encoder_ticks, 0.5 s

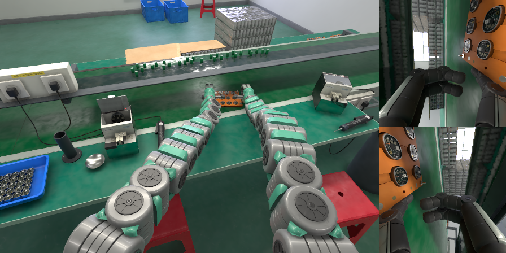R joints 0 29 4 10 -26 -10 20, 1079 -253 76, 99 9 -14, 14 1 99, 28, tips 0 -66 145, 12 -21 106, -12 -21 106. L joints -23 33 1 3 61 -8 -55, 1069 -53 74, 99 1 -15, -15 0 -99, 26, tips 0 64 146, 12 21 107, -12 21 107. Camera 32 4 749, 72 4 -69, 5 -100 0
2049,2383,2091,2156,1754,1931,2281,28,0,-66,145,12,-21,106,-12,-21,106,1785,2426,2065,2081,2743,1958,1421,26,0,64,146,12,21,107,-12,21,107

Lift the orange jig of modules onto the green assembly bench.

2001,2369,2120,2178,1791,1906,2230,29,0,-67,146,12,-21,106,-12,-21,106,1865,2413,1999,2103,2656,1927,1510,29,0,67,146,12,21,106,-12,21,106
